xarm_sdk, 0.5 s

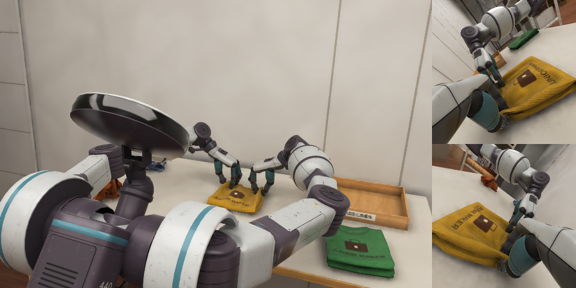R 968 -57 826, 6 14 -99, 5 99 14, 8, tips 21 40 154, 30 67 155, 6 70 155. L 973 79 826, 7 -14 -99, -7 99 -14, 6, tips 21 -42 154, 29 -69 155, 6 -68 155. Base. Camera -482 -473 1487, 88 37 -30, 40 -92 3
right.set_servo_cartesian([968.1, -56.6, 825.7, 172.0, 3.3, 176.9])
right.set_gripper_position(56)
right.move_thumb(21.1, 40.2, 153.8)
right.move_index(29.6, 67.2, 155.3)
right.move_middle(5.9, 69.8, 154.6)
left.set_servo_cartesian([972.7, 79.4, 826.2, -171.8, 3.2, -175.7])
left.set_gripper_position(42)
left.move_thumb(21.1, -42.3, 154.0)
left.move_index(29.4, -68.6, 155.5)
left.move_middle(5.8, -68.3, 154.8)
base.move(0.0, 0.0, 0.0)

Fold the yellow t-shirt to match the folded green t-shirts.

right.set_servo_cartesian([968.9, -55.9, 821.0, 172.2, 3.2, 177.0])
right.set_gripper_position(0)
right.move_thumb(21.7, 47.9, 153.7)
right.move_index(29.6, 60.2, 154.3)
right.move_middle(5.8, 65.0, 154.4)
left.set_servo_cartesian([973.4, 79.7, 821.6, -172.1, 3.2, -175.8])
left.set_gripper_position(0)
left.move_thumb(21.9, -54.0, 151.4)
left.move_index(29.4, -57.2, 152.8)
left.move_middle(5.6, -62.0, 153.5)
base.move(0.2, 0.0, 0.0)
